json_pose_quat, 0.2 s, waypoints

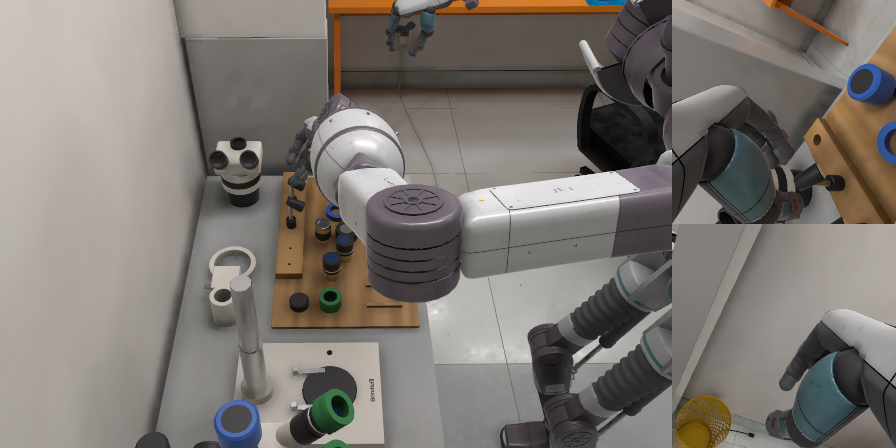R 441 -600 1053, 18 -3 -98, 97 -17 18, 15, tips 22 33 154, 23 83 155, 9 55 93. L 693 -221 983, 52 0 -85, 0 100 0, 40, tips 21 -28 153, 33 -89 155, 9 -88 155. Base. Camera 618 868 1893, 0 -71 -70, -100 1 0
{"right": {"position": [0.441, -0.600, 1.053], "rotation": [0.069, 0.761, 0.642, 0.058], "gripper": 0.015, "thumb": [0.022, 0.033, 0.154], "index": [0.023, 0.083, 0.155], "middle": [0.009, 0.055, 0.093]}, "left": {"position": [0.693, -0.221, 0.983], "rotation": [0.272, 0.002, 0.962, 0.002], "gripper": 0.040, "thumb": [0.021, -0.028, 0.153], "index": [0.033, -0.089, 0.155], "middle": [0.009, -0.088, 0.155]}, "base": [0.000, 0.000, 0.000]}

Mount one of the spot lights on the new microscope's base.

{"right": {"thumb": [0.021, 0.033, 0.154]}, "left": {"position": [0.693, -0.221, 0.968], "rotation": [0.272, 0.004, 0.962, -0.003], "index": [0.033, -0.088, 0.155]}}
